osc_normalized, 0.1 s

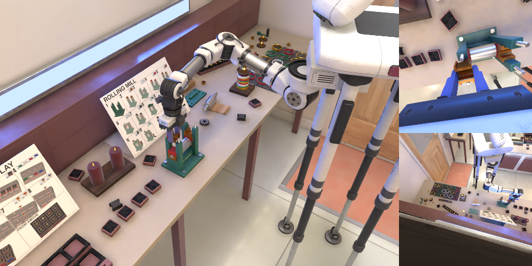R 698 194 191, 0 0 -100, -38 -92 0, 31. Base. Camera 380 1172 1110, 16 -73 -66, -98 -22 0

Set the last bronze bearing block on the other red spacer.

[0.003, 0.000, -0.017, 0.000, 0.000, 0.000, 0.99, 0.000, 0.000, 0.000]
